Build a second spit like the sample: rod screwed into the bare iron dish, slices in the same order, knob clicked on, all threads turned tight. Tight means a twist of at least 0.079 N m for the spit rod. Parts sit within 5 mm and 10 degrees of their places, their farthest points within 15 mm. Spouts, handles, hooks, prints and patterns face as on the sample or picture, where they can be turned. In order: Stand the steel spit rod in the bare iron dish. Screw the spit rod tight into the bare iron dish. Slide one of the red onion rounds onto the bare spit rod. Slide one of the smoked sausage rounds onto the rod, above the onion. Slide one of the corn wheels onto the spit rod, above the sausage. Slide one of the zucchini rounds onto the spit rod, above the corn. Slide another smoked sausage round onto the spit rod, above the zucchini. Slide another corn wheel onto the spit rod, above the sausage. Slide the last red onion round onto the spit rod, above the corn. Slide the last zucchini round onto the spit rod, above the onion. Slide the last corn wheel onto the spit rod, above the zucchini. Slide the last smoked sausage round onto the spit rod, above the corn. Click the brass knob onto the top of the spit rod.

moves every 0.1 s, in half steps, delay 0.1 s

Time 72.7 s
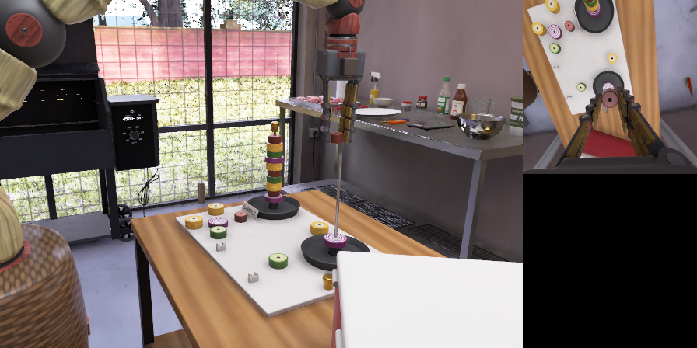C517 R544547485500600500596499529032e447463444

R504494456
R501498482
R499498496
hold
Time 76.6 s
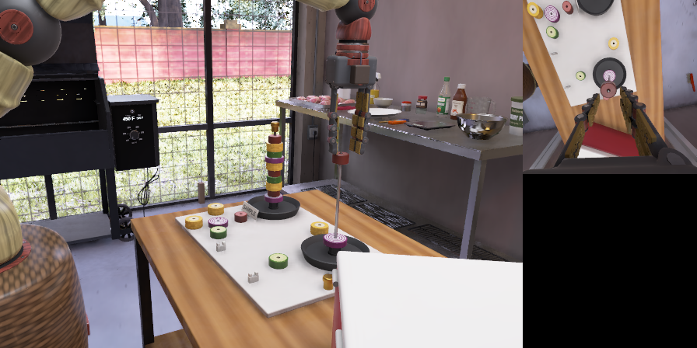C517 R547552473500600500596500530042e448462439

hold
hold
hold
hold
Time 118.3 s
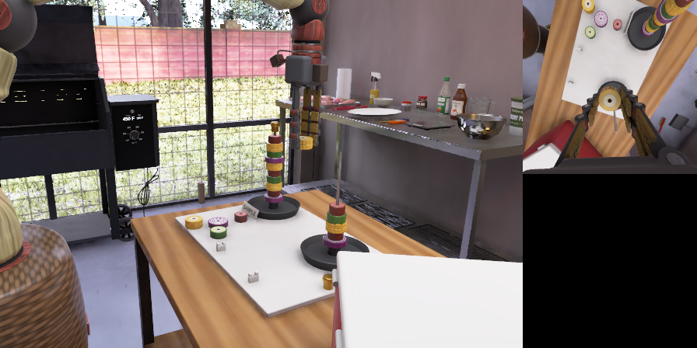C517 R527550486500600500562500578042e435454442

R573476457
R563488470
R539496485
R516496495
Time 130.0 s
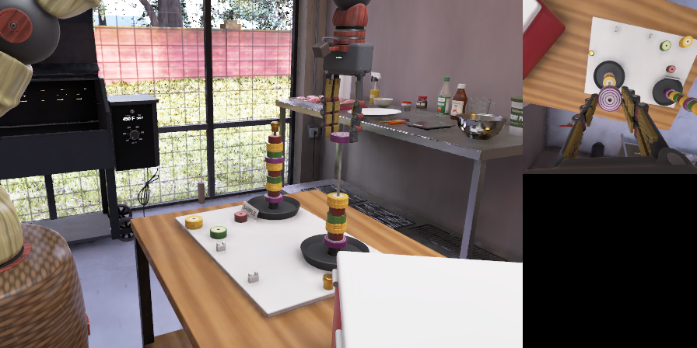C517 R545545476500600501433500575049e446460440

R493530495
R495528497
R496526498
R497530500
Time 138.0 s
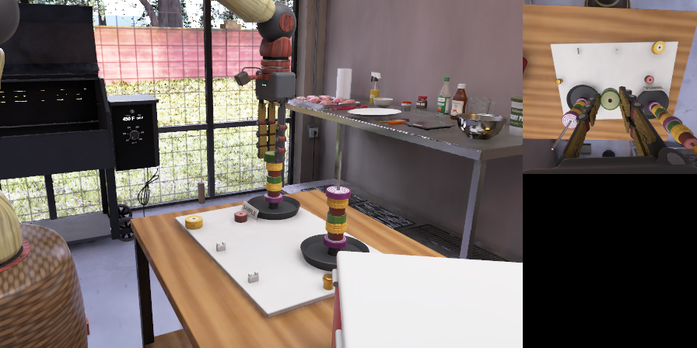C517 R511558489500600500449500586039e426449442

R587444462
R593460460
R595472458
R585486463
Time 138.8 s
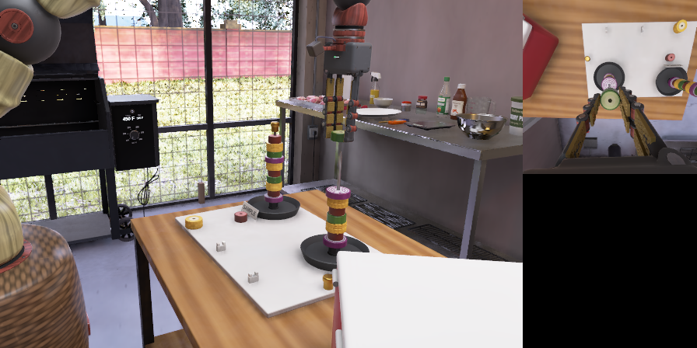C517 R545545475499600500450499586039e446460440

R496496501
hold
hold
hold
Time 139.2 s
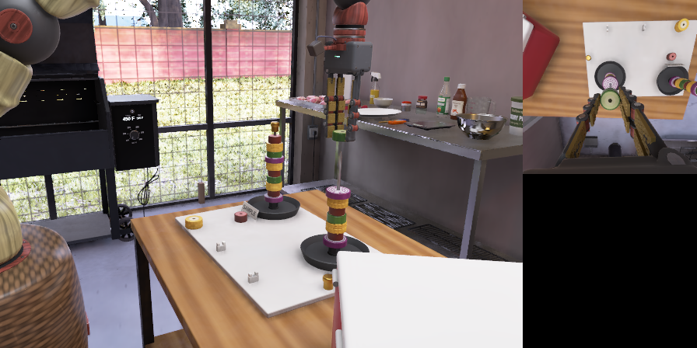C517 R545545475500600500450500586039e446460440

hold
R494496499
hold
R496496501
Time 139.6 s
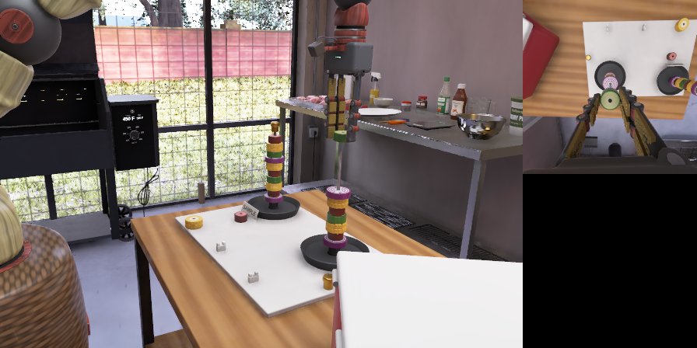C517 R545545475500600500450500586039e446460440

hold
hold
hold
R495512497
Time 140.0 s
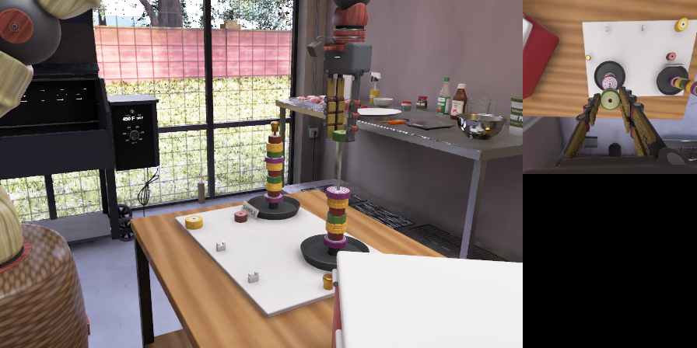C517 R545545475500600500450500586039e446460440

R493528495
R493532495
R496524498
R497524500
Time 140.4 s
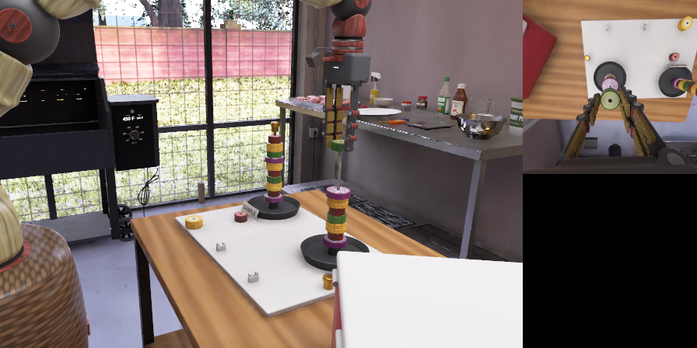C517 R544551475500600500450500586039e447461440

R497530500
R496552498
R496572498
R498578497
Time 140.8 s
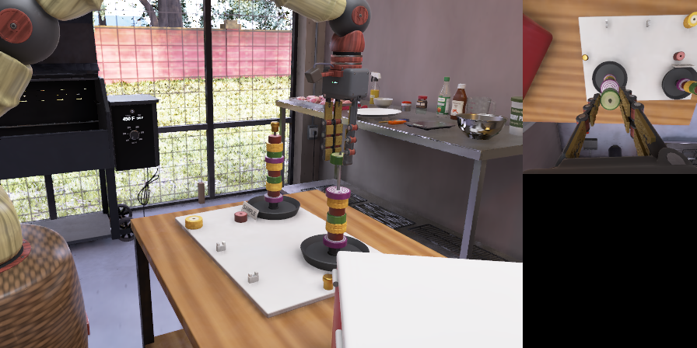C517 R544559475500600500450500586039e448462440

R498568497
R496550498
R495534497
R495514497
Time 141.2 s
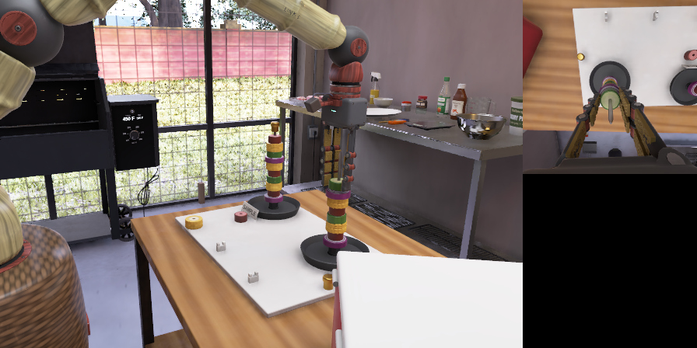C517 R544573475500600500449500586039e451466441

hold
hold
R496502498501500502510
R496500498
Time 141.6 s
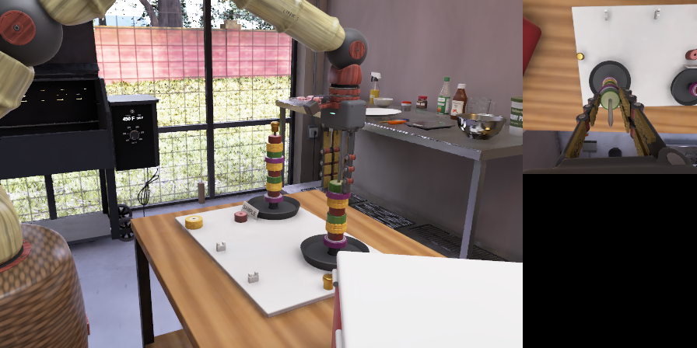C517 R544573475501600500449500586039e451466441

R496498498
R496498498498500501500
hold
hold
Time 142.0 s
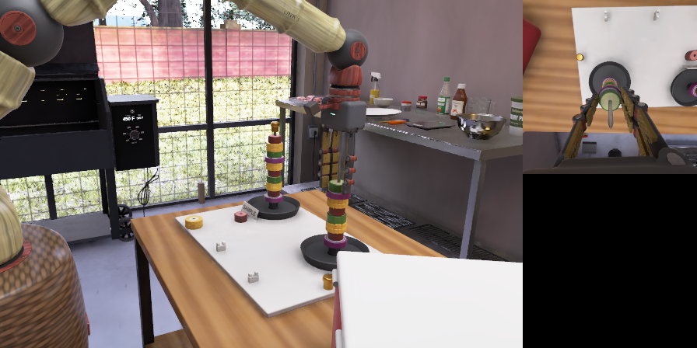C517 R544573475500600500449500586049e451467441

hold
R496496495502500499506
R480492488
R460486478500500500500
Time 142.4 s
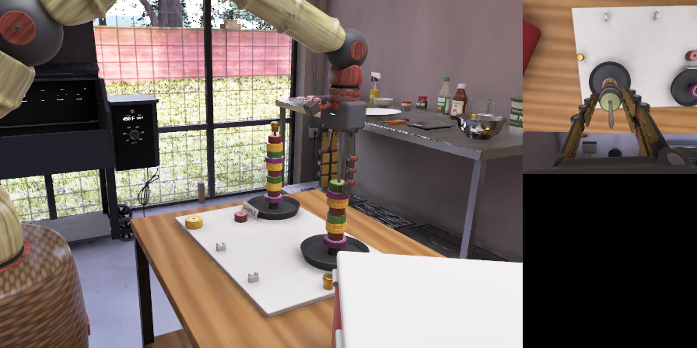C517 R544573475500600501449500586055e451466441

R432484469
R415486473500500500513
R408500499
R411516529
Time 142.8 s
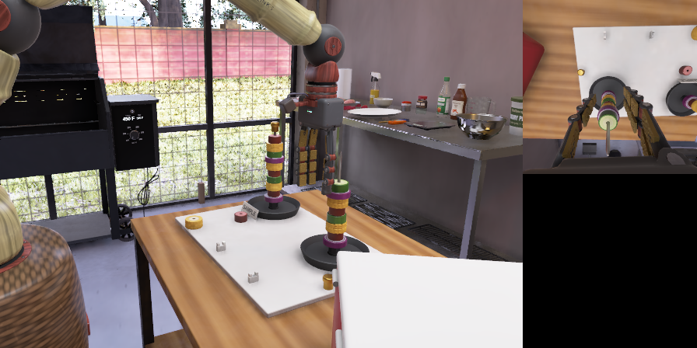C517 R529571469500600501449500586061e441458437

R414530550
R419532556
R418532554
R417530553
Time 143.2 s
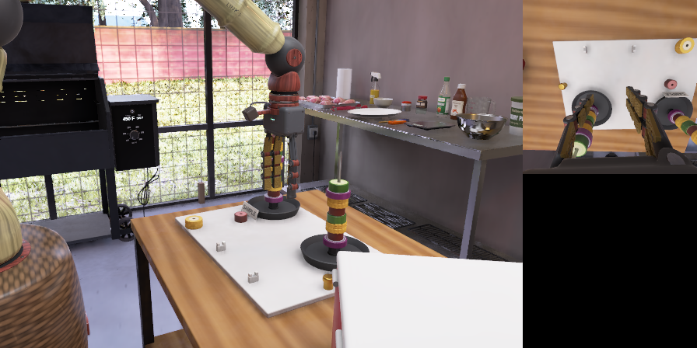C517 R511578480500600500449500586068e432453440

R417530553
R417530553
R420530553
R420532553
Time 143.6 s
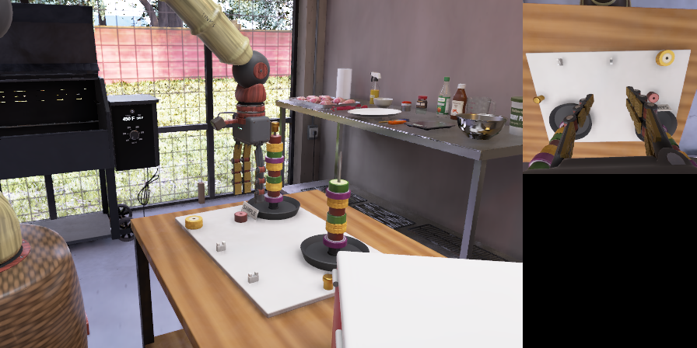C517 R494585492500600500449500586068e425452445

R420532553
R420530553
R420530550
R420532550500500500500
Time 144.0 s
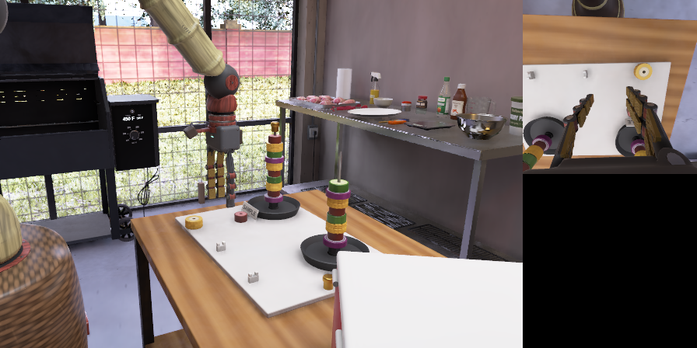C517 R477593505500600500449500586068e419453452

R421534552
R427538550
R443544535
R463544521
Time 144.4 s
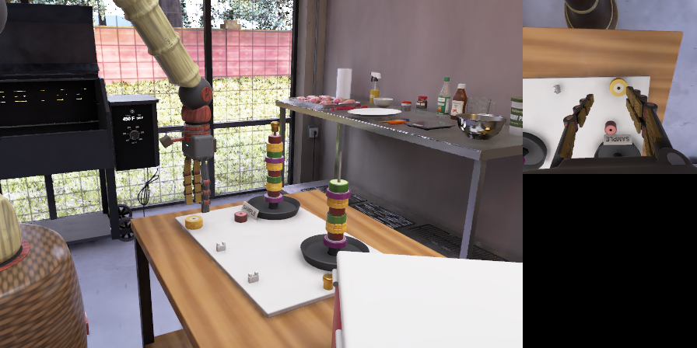C517 R460601516501600499449501586068e415455460

R483530508
R496514501
R500500497
hold
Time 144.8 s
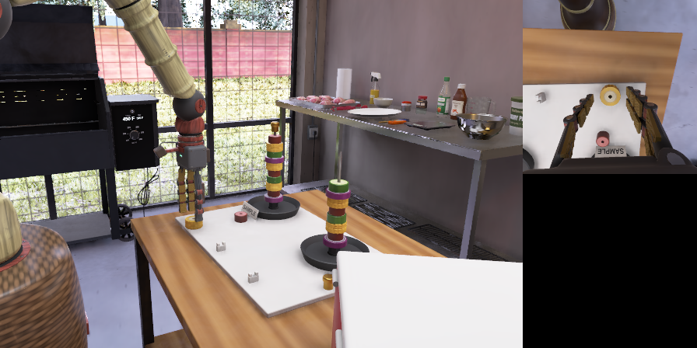C517 R457608518500600500449500586068e415458464

hold
hold
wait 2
R500496497
R502496496
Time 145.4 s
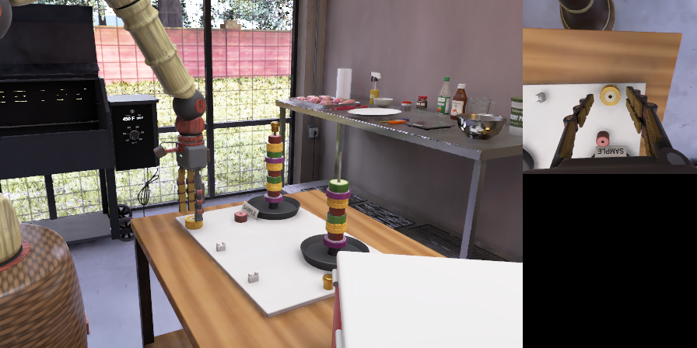C517 R457607518500600500449500586068e415458464

hold
hold
hold
R499510498
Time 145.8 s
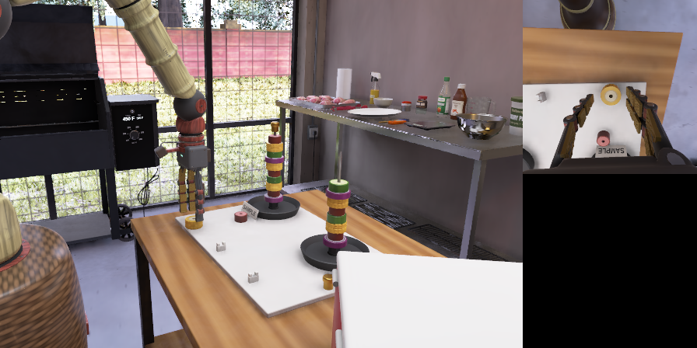C517 R458607518500600500449500586068e415458464

R499524498500500500468
R499530498
R500526500
R499514498
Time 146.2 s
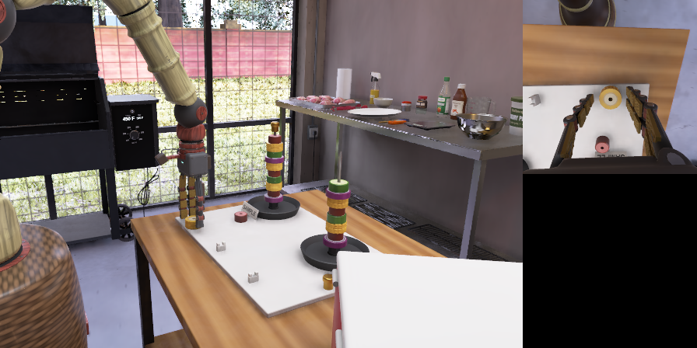C517 R458613519500600500449500586068e417461467

R499502498
hold
hold
hold
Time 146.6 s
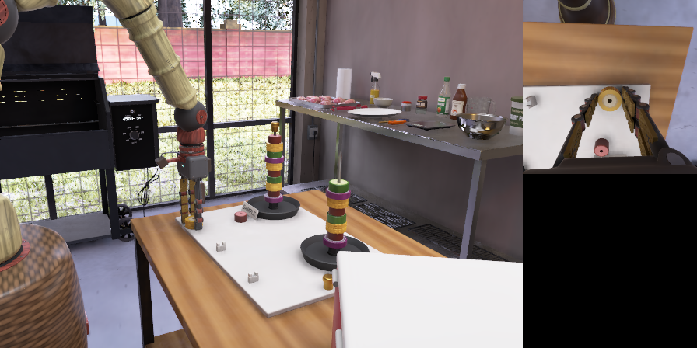C517 R458614519500600500449500586046e418462468

hold
R499476496
R503452495
R517426489500500500493
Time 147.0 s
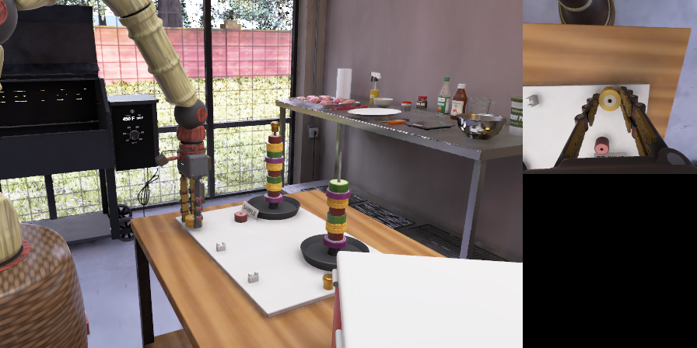C517 R458611519500600500449500586042e417461467

R535414480
R555416472
R567426465
R573430463500500500500
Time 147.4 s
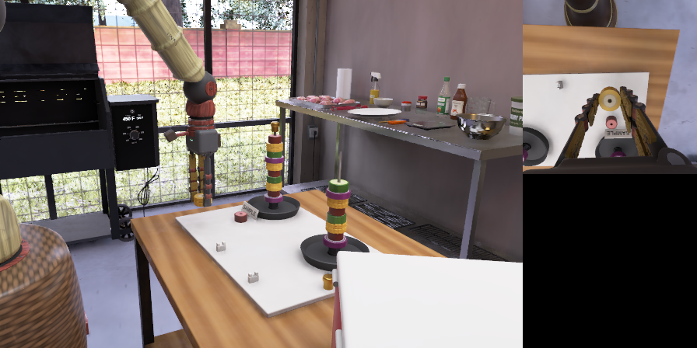C517 R466595514500600500449500586042e415454458

R573430463
R571430461
R571430461
R573430463
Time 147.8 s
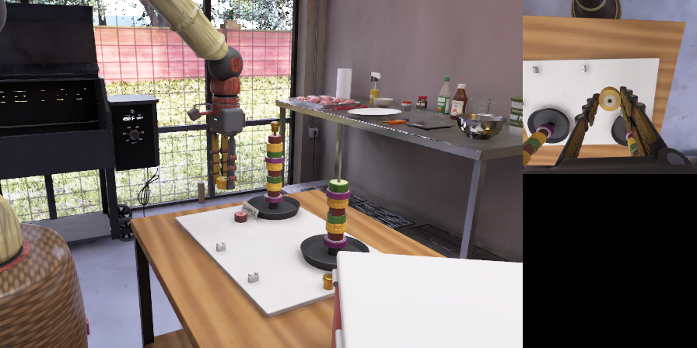C517 R482580507500600501449499586042e417450451

R573432463
R573432463
R573432463
R571432461500500500500
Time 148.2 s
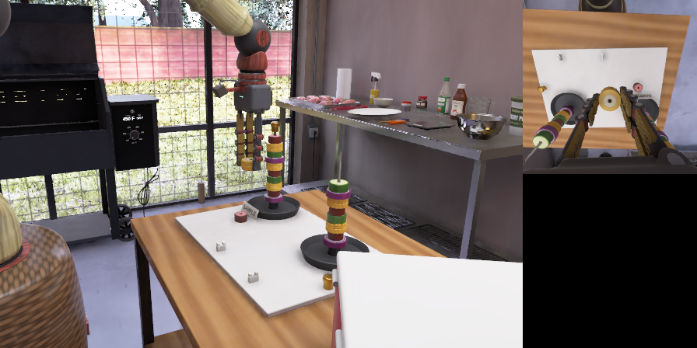C517 R498566499500600500449500586042e420449446

R571432461
R574436462
R577442459
R583452457
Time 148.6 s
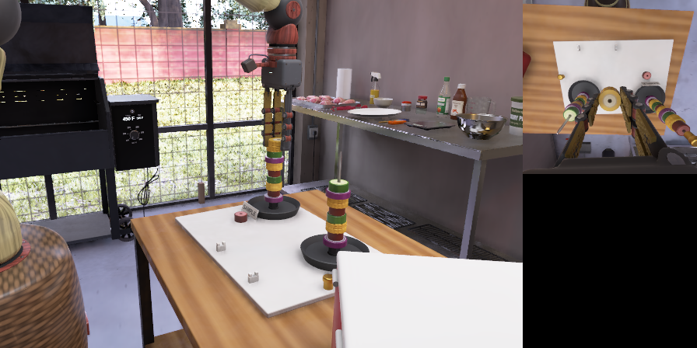C517 R514552491499600500449499586042e426449443

R586462455
R590472452
R588480453
R577490459
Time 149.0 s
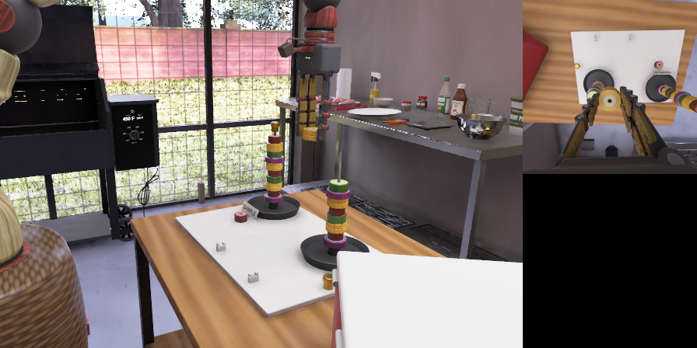C517 R533545482499600500449499586042e437454441

R562496466
R537498479
R514496492
hold
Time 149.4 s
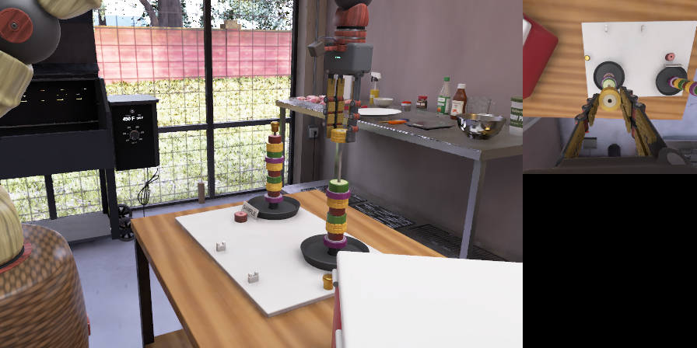C517 R545545476499600500449499586042e446461440

hold
hold
hold
hold
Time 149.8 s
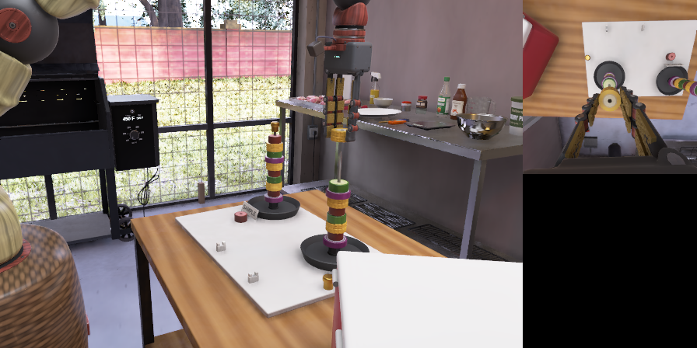C517 R545545476500600500449500586042e446461440

hold
hold
R494496499
R494496499
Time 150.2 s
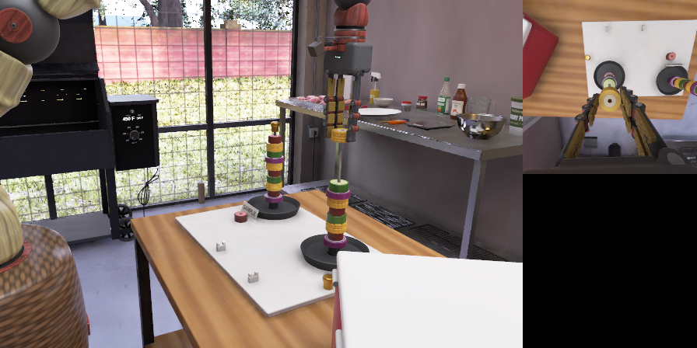C517 R545545476500600500449500586042e447461440

hold
hold
R498512497
R496528495
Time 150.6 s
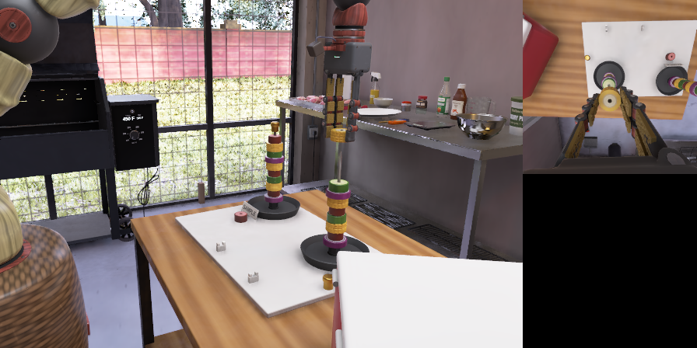C517 R545545476500600500449500586042e446461440

R496530495
R498524497
R498522497
R496530498
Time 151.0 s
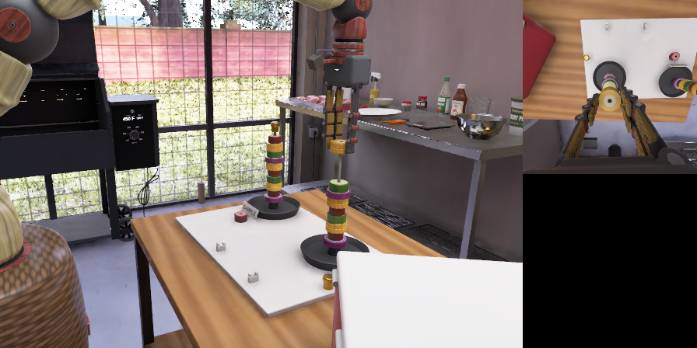C517 R545552475500600500449500586042e447462440

R496554498
R496582498
R496596498
R496590498
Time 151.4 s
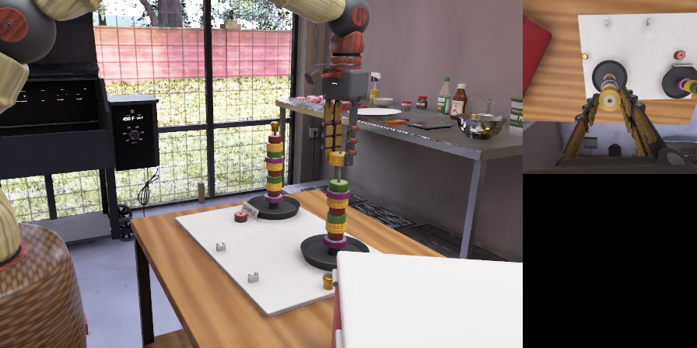C517 R545560475501600501449500586042e449463441

R495572497
R495556497
R495540497
hold
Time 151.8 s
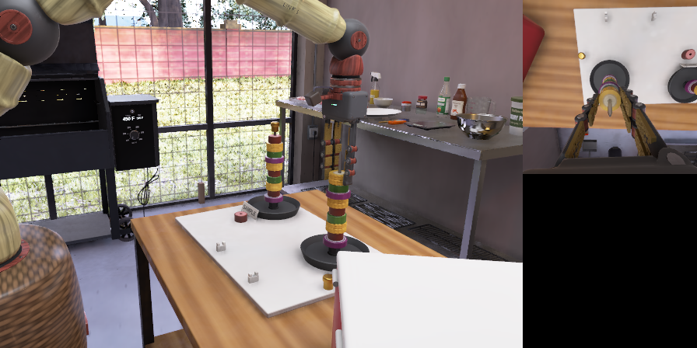C517 R545569476501600500449500586042e451467442

R495532497
Re511502504
hold
hold
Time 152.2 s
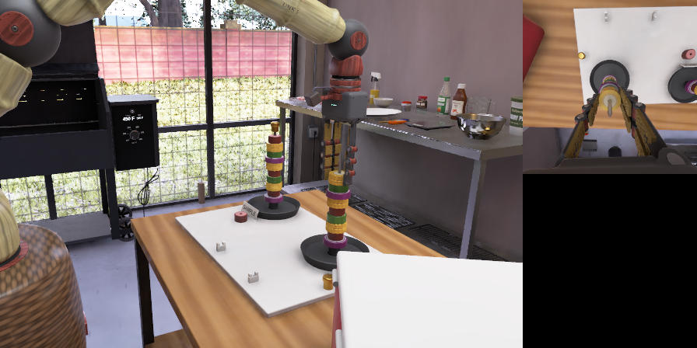C517 R545569476501600500449500586042e451467442

R495514497500500503510
R495500497500500503511
R495498497
R493498498500500500500
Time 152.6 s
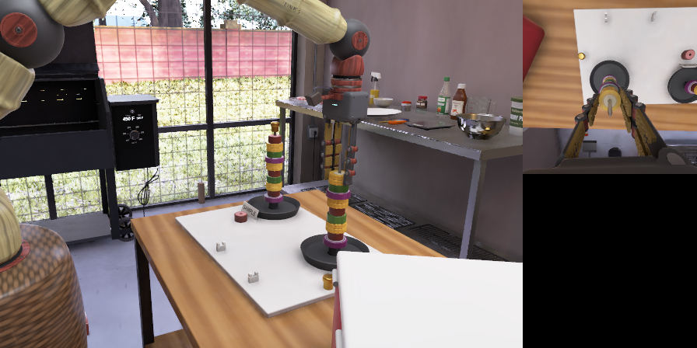C517 R545569476500600500449500586042e451466442

hold
hold
hold
R493494495500500500504
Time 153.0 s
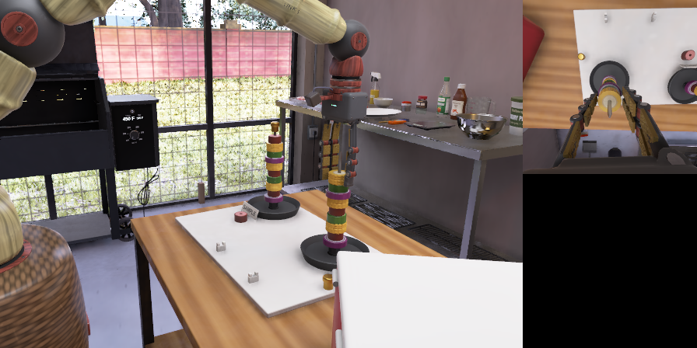C517 R544569476500600500449500586053e450465441

R480492488
R460488478
R436486471
R420488476500498500500
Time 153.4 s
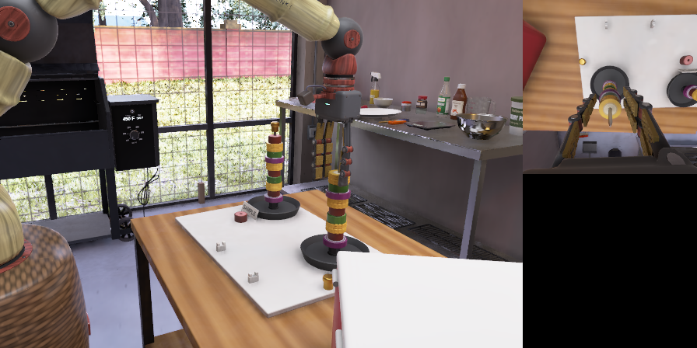C517 R539568472500600500449500586057e447462440

R422506508500496500500
R432526543500494500500
R444540567498494501500
R447544578500494503500
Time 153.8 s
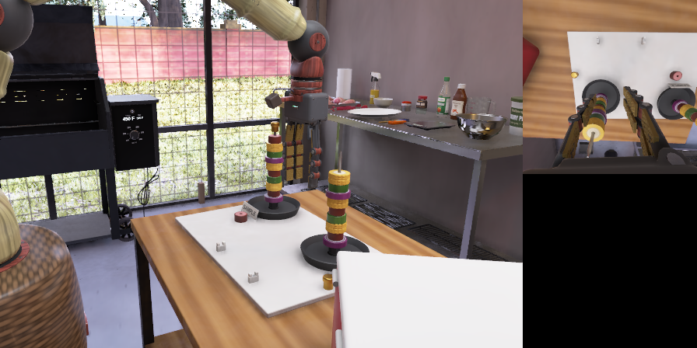C517 R523571476501600500447500585057e437455439

R444544577501492502500
R443540573500492500500
R443538573500492500500
R444540575503494500500
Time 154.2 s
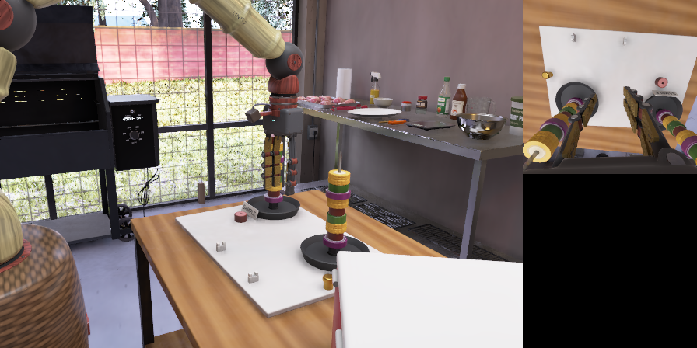C517 R512581493500600499442501582057e434457447

R447544575503494500500
R447544575501492502500
R447542575501492502500
R446542573502492499500
